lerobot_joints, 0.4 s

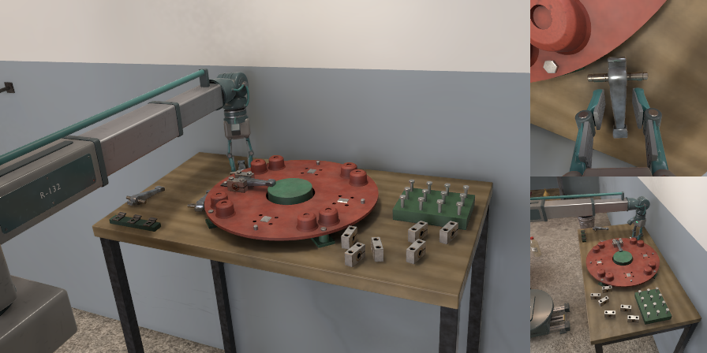R joints 0 89 249 180 -5 -97 -32, 908 -23 843, -14 -8 -99, -52 85 0, 36. Torso joints 597. Camera -374 -805 1468, 80 44 -41, 44 -89 -9
{"j1.pos": 0.3, "j2.pos": 88.7, "j3.pos": 249.0, "j4.pos": 179.9, "j5.pos": -4.9, "j6.pos": -96.6, "j7.pos": -31.8, "grip.pos": 37, "t1.pos": 597.4}

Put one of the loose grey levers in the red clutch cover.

{"j1.pos": 0.3, "j2.pos": 88.7, "j3.pos": 249.1, "j4.pos": 180.0, "j5.pos": -4.9, "j6.pos": -96.5, "j7.pos": -31.8, "grip.pos": 10, "t1.pos": 597.4}
